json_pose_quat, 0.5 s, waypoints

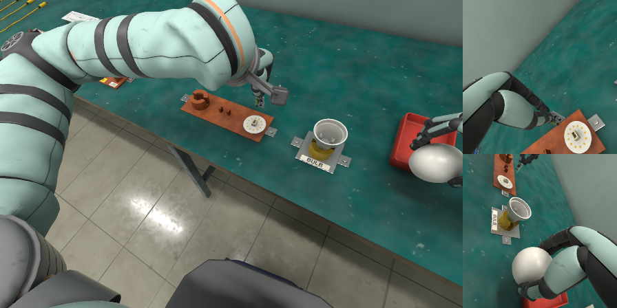R 432 -172 118, 0 0 -100, 77 63 0, 50, tips 13 10 105, 17 73 107, 3 71 105. L 503 109 113, 8 0 -100, -99 9 -8, 0, tips 12 -35 105, 14 -46 106, 5 -37 56. Base. Camera 216 29 410, 43 25 -87, 34 -93 -11
{"right": {"position": [0.432, -0.172, 0.118], "rotation": [0.002, 0.429, 0.903, -0.001], "gripper": 0.050, "thumb": [0.013, 0.010, 0.105], "index": [0.017, 0.073, 0.107], "middle": [0.003, 0.071, 0.105]}, "left": {"position": [0.503, 0.109, 0.113], "rotation": [0.027, -0.673, 0.739, -0.028], "gripper": 0.000, "thumb": [0.012, -0.035, 0.105], "index": [0.014, -0.046, 0.106], "middle": [0.005, -0.037, 0.056]}, "base": [0.000, 0.000, 0.000]}

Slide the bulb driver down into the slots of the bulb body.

{"right": {"rotation": [0.002, 0.428, 0.904, 0.000], "gripper": 0.035, "thumb": [0.012, 0.024, 0.103], "index": [0.017, 0.072, 0.107], "middle": [0.004, 0.059, 0.102]}, "left": {"position": [0.482, -0.005, 0.127], "rotation": [0.024, -0.674, 0.738, -0.024], "thumb": [0.013, -0.043, 0.102], "index": [0.015, -0.038, 0.103], "middle": [0.005, -0.037, 0.054]}}
